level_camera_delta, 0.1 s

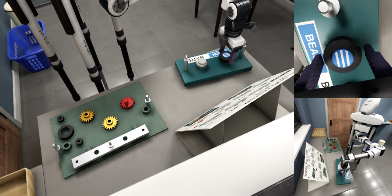R 286 693 721, 0 100 0, 30 1 -95, 71. Camera 1580, -8 80 59, 100 10 0

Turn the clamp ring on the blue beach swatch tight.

R500500500500438499500
